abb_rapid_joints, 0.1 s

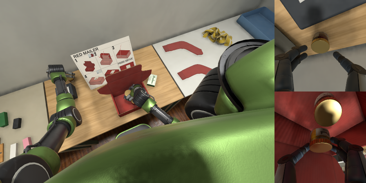R joints -27 -26 121 -34 -56 -89, 404 -88 90, 36 39 -85, -73 69 0, 48, tips 0 -32 145, 12 34 146, -12 31 146. L joints 5 29 59 -30 -53 -103, 740 297 76, 33 -17 -93, 45 89 0, 69, tips 0 44 145, 12 -42 146, -12 -42 146. Torso joints 703. Base. Camera 87 -23 885, 35 -15 -92, -39 -92 0
T_ROB_R: MoveAbsJ [-26.6,-26.3,120.5,-34.0,-56.4,-88.6], vmax, fine, tool0;
T_ROB_R: g_MoveTo 47.6;
T_ROB_R: Set_thumb [0.0,-32.1,144.7];
T_ROB_R: Set_index [11.5,34.0,146.5];
T_ROB_R: Set_middle [-11.5,31.1,146.3];
T_ROB_L: MoveAbsJ [5.2,28.9,58.9,-29.8,-52.5,-102.9], vmax, fine, tool0;
T_ROB_L: g_MoveTo 68.6;
T_ROB_L: Set_thumb [0.0,43.6,145.1];
T_ROB_L: Set_index [11.5,-42.0,146.4];
T_ROB_L: Set_middle [-11.5,-42.1,146.3];
Set_torso [703.4];
Set_base [0.0,0.0,0.0];

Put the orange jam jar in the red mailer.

T_ROB_R: MoveAbsJ [-26.8,-26.0,114.6,-36.4,-51.9,-84.5], vmax, fine, tool0;
T_ROB_R: g_MoveTo 33.1;
T_ROB_R: Set_thumb [0.0,-15.9,140.6];
T_ROB_R: Set_index [11.5,21.2,143.7];
T_ROB_R: Set_middle [-11.5,19.0,143.6];
T_ROB_L: MoveAbsJ [5.2,29.5,53.8,-31.7,-48.6,-99.8], vmax, fine, tool0;
T_ROB_L: g_MoveTo 69.0;
T_ROB_L: Set_thumb [0.0,43.8,145.2];
T_ROB_L: Set_index [11.5,-42.4,146.4];
T_ROB_L: Set_middle [-11.5,-42.4,146.3];
Set_base [-0.2,0.0,0.0];
